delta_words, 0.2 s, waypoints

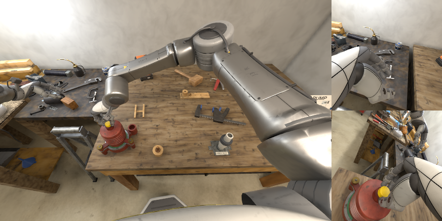R -275 478 333, 0 100 0, -97 0 26, 23, tips 15 31 135, 26 70 136, 7 70 135, -11 43 71. L -591 446 507, 54 76 35, 54 0 -84, 31, tips 15 -27 134, 25 -74 135, 7 -74 135, -11 -44 71. Base. Camera 687, 0 76 65, 100 0 0

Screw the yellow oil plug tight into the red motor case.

R right 1 down 1 near 1 cw 8 tipright 1 close 16t501510497i499495498m500498498r500500497 L right 0t500500500i500500500m501500500r500500499
